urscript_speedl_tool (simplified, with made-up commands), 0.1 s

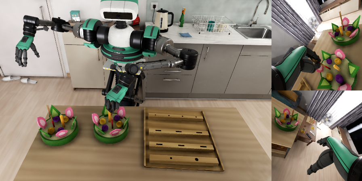R -592 537 988, 0 100 0, -26 0 -97, 96, tips 15 -12 123, 21 106 124, 4 106 125, -13 107 122, -28 104 102. L -95 631 687, -7 100 -4, 63 7 77, 0, tips 15 -39 124, 24 -55 126, 6 -51 125, -10 -41 61, -21 -40 55. Base. Camera 1630, 2 60 80, 100 -3 0

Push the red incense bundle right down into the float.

right: speedl(in_tool([0.000, 0.000, 0.000, 0.00, 0.00, 0.00]), a=5)
right: rq_move(0)
right: set_thumb([0.000, 0.000, 0.000])
right: set_index([0.000, 0.000, 0.000])
right: set_middle([0.000, 0.000, 0.000])
right: set_ring([0.000, 0.000, 0.000])
right: set_little([0.000, 0.000, 0.000])
left: speedl(in_tool([0.000, 0.000, 0.000, 0.00, 0.00, 0.00]), a=5)
left: rq_move(255)
left: set_thumb([0.000, 0.015, 0.000])
left: set_index([-0.002, -0.016, 0.000])
left: set_middle([-0.006, -0.017, 0.006])
left: set_ring([0.000, 0.000, 0.000])
left: set_little([0.000, 0.000, 0.000])
set_base([0.000, 0.000, 0.00])
